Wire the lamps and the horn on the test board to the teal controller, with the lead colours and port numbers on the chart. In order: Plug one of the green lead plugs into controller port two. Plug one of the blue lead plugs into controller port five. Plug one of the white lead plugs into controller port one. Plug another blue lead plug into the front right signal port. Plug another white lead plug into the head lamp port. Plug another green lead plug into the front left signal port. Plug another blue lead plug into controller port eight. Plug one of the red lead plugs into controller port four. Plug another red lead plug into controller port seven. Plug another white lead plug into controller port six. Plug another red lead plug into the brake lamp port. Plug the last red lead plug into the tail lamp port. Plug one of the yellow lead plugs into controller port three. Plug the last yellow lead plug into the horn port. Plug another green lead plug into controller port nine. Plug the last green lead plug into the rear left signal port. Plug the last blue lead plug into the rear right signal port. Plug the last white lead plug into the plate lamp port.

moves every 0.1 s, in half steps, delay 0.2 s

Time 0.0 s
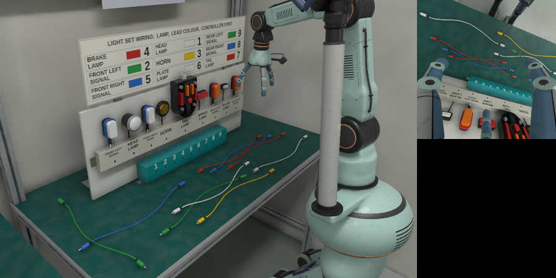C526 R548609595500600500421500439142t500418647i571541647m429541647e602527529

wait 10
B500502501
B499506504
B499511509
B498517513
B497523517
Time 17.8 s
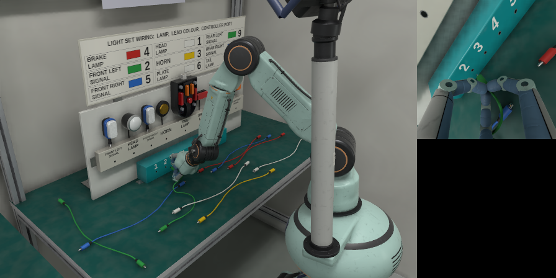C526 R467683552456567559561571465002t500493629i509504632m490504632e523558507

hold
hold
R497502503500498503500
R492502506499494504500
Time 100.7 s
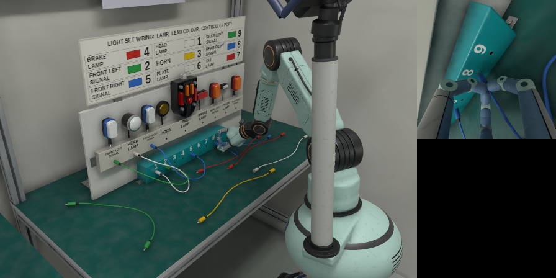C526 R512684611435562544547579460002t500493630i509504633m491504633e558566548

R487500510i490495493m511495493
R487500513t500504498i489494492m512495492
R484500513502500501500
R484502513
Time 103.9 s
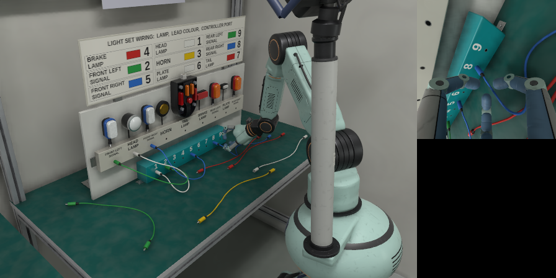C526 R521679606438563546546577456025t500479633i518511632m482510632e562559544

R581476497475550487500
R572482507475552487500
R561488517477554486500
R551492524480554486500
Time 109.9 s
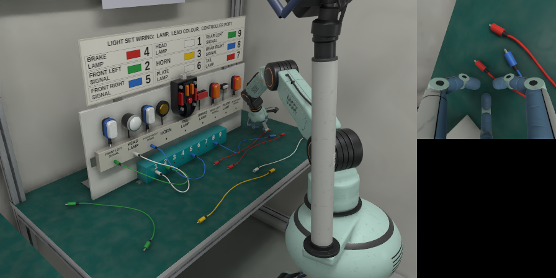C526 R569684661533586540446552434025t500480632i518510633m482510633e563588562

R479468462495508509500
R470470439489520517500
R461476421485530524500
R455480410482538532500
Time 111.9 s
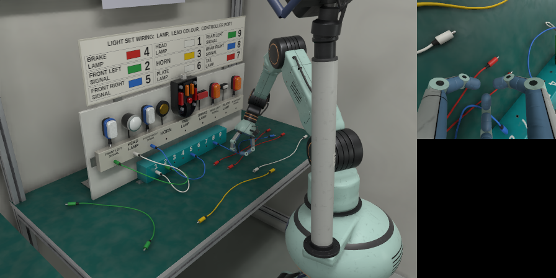C526 R529682585465586464408473527025t500480632i518510633m482510633e562565549

hold
hold
R495506488500498500500
R489512473
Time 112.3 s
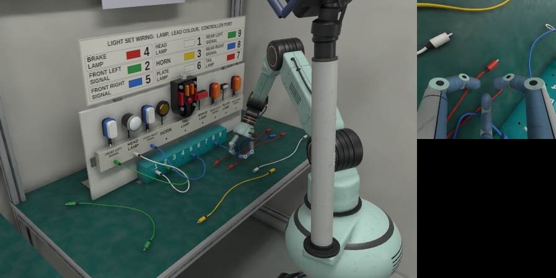C526 R529684584465586462407474527025t500480632i518510633m482510633e561566550

R485516464502498501500
R485522464502496501500
R489526473
R493524484t500505501i495498500m505498500
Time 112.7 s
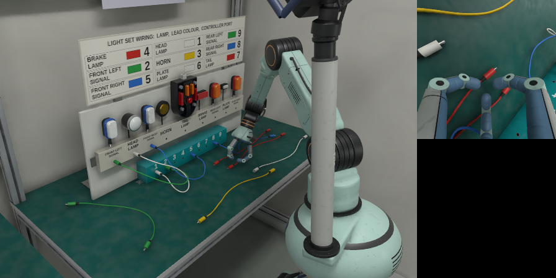C526 R526687578465586462407474525025t500480632i518510633m482510633e560565549

R496518492
R498512499i495498500m505498500
R500506500t500504500i496497500m505497500
R499506502t500504500i500499500m505497500
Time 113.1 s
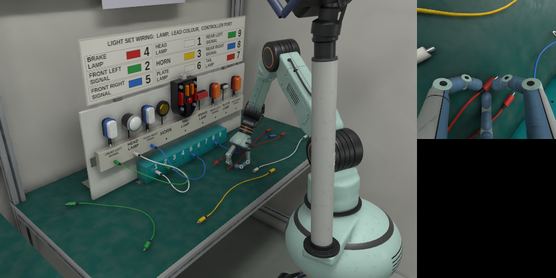C526 R525691575466586462407474525017t500484633i514509633m485508633e558567549

R499506502t500504500m505497500
Rt500505500i499501500m500500499
Rt500502498i495499498m503498497
R498506499t500502498i493497497m505497496
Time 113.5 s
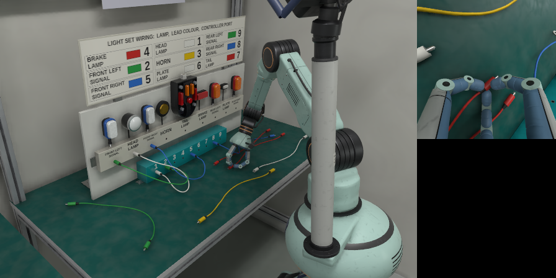C526 R525691575466586462407474525012t500487633i516508633m489507634e558567549

Rt500501497
Rt500502498i496497499
R500500500i498499501
R500490500
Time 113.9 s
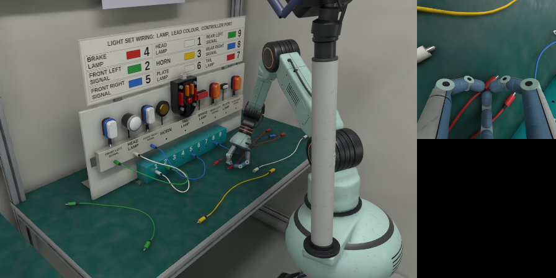C526 R525692575466586462407474525010t500487632i512507630m489507632e558568549

R500470497t500503498i500500501
R500456497t500504498i499499500m504496497
R500468500t500503499i500499500m502497498
Rm503496498
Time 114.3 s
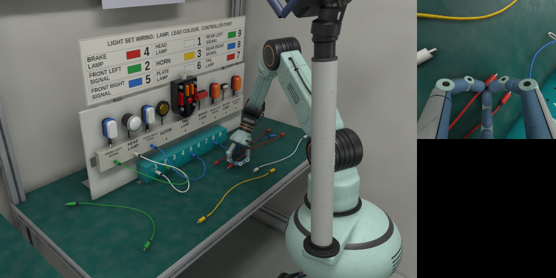C526 R525687575466586462407474524007t500488632i511506631m491506632e558565548

Ri499499500m504496497
Rt500504498i498498499m505495496
Ri495498498m506496496
hold
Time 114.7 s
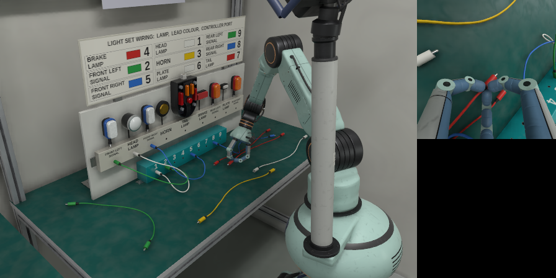C526 R525685575466586462407474525006t500489632i511505631m491505632e559563546

Rt500505497
Rm507496495
hold
hold
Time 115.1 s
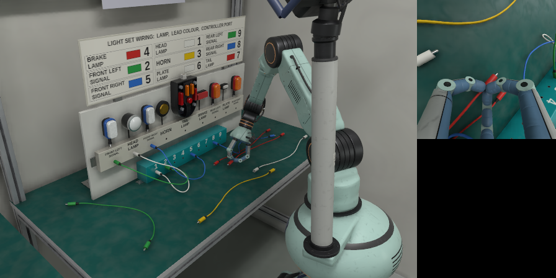C526 R525685575466586462407474524003t500489632i506504629m492506633e559563546

R496490489500498500500
R489478475500496500500
R477468452497496503500
R467462431495500503500
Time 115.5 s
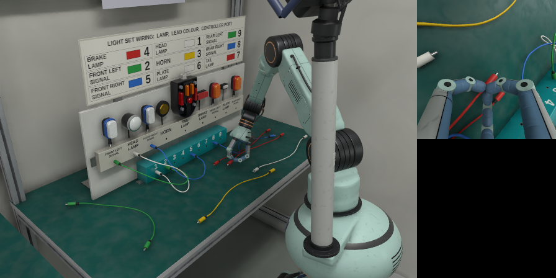C526 R524683574466586461406474524002t500490632i506504629m492507633e558562545

R455454413492510506500
R451450402489518507500t500505497i498499499m507494495
R449452398488524508500
R448454397487530510500t500506497i497498499m508494494
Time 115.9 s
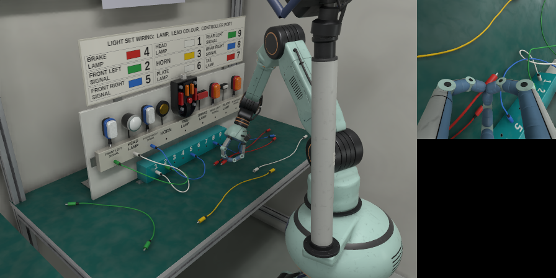C526 R517676560463584460408472526002t500490632i506504629m492507633e556553536

R446456398485534508500t500507496i496498498m509493493
R445456400482538509500
R444458402482542509500t500507495i496498497m510492492
R441460405482544506500
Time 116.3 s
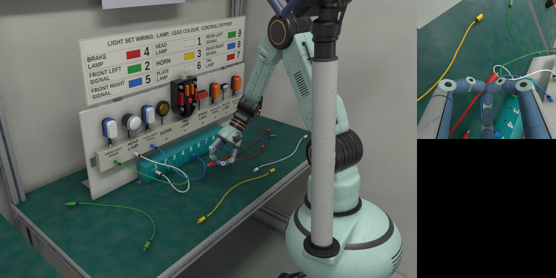C526 R503664535448577463420470551002t500490633i506503629m492507633e556542521

R442466413481546505500i495498497
R443472424479550503500
R448480441477552502500
R455488463477554499500
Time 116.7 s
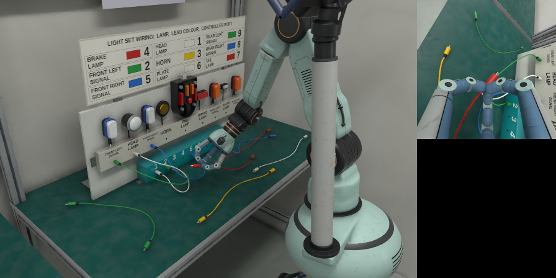C526 R490656515434570473444476579001t500490632i506503629m493507633e558534506

R462502492477556496500
R469516521478554495500t500507496i496498498m509493493
R481532557482550493500m509492492
R491544589488546493500
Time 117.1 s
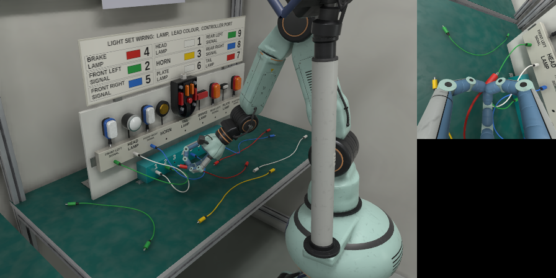C526 R481655510427568491480492598001t500490633i506503629m493507633e558532498

R500552607495536493500t500508495i495497497m510492492
R508554613501526493500
R512554617502522494500
R514554618501522496500
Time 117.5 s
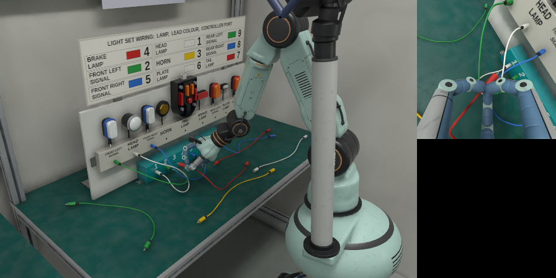C526 R479665530431572507511500599001t500491633i506503629m493507634e550538505

R514554615503522497500
R512550608504518498500
R509542593504514498500
R504536576504512498500
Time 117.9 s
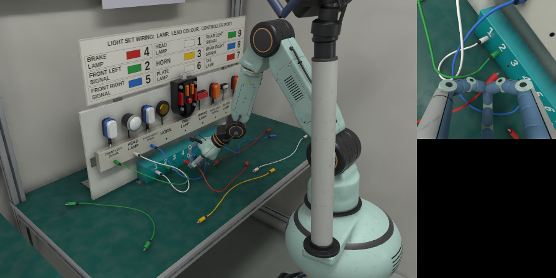C526 R482677555435574518527499596001t500491633i506503630m493507634e544547519

R498526553
R495516535503504500500
R497508516t500507495i496498497m509492492
R499502504t500506496i497499499m508493494
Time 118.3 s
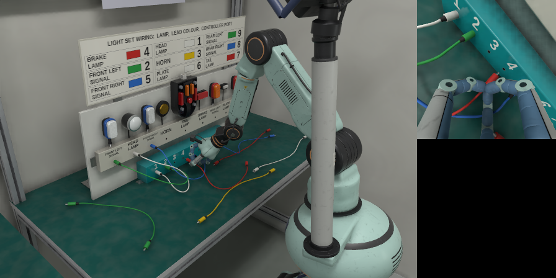C526 R483684570437574524533498594001t500491633i506503630m493507634e541556528

R500500500502500501500
hold
Rm508493493
hold
